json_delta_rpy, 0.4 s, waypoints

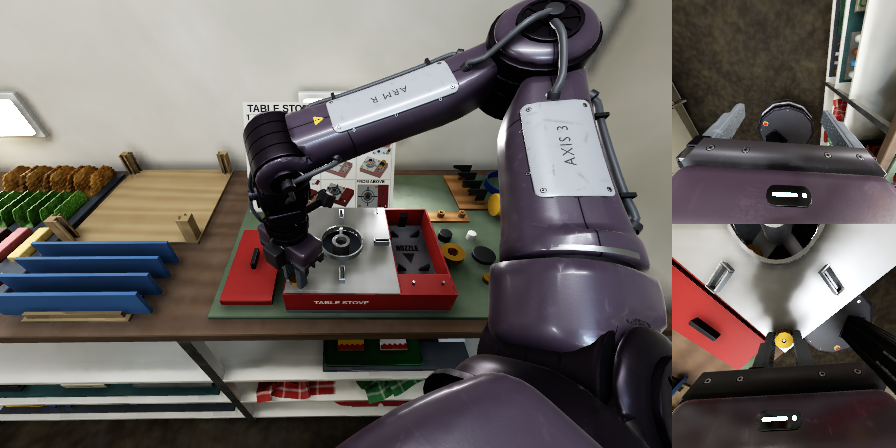R 423 -170 103, 0 0 -100, -97 -26 0, 25. L 354 449 162, 0 0 -100, 71 -71 0, 110. Base. Head -36 43. Camera 121 -47 539, 59 -43 -68, -59 -81 0

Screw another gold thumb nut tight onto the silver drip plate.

{"right": {"position": {"x": 0.2, "y": -0.2, "z": 0.6}, "rotation": {"roll": -0.1, "pitch": 0.0, "yaw": -51.7}, "grip": 0.18}, "left": {"position": {"x": 0.0, "y": -0.2, "z": 0.0}, "rotation": {"roll": 0.1, "pitch": -0.1, "yaw": 0.0}}, "base": {"forward": 0.2, "left": 0.1, "turn_left": 0.0}}
